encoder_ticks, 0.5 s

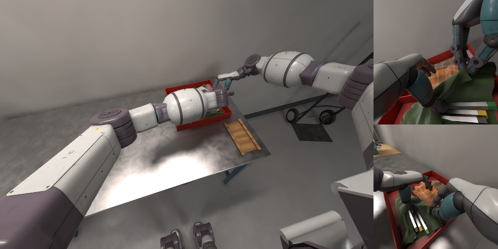R joints 91 57 -94 69 139 -55 -42, 740 -367 95, -32 40 -86, 78 63 0, 0, tips 22 54 151, 32 70 154, 6 67 153. L joints 81 -3 -90 77 12 -92 103, 735 -255 58, 24 1 -97, -91 -33 -23, 100, tips 21 2 154, 30 -118 155, 6 -118 155. Torso joints 512. Base. Head -14 54. Camera 164 -18 673, 56 -14 -81, -25 -97 0
3086,2700,975,2831,3630,1427,1574,0,22,54,151,32,70,154,6,67,153,2964,2017,1025,2922,2189,1005,3222,100,21,2,154,30,-118,155,6,-118,155,512,0,0,2048,1885,2668

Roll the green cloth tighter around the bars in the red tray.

3087,2700,975,2831,3630,1426,1574,0,25,77,140,29,49,145,7,59,149,2965,2050,1028,2953,2187,1019,3208,100,21,2,154,30,-118,155,6,-119,155,512,0,0,2048,1886,2668
